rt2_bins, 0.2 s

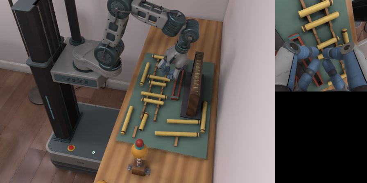R 493 -87 976, -26 6 -96, -37 91 15, 19, tips 0 -20 154, 17 0 153, 0 17 153, -16 0 154. Base. Camera 552 -1054 1877, -14 67 -73, 98 21 1

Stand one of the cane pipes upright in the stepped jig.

0 113 133 100 132 139 88 209 128 115 134 148 128 139 128 148 139 107 128 139 128 128 128
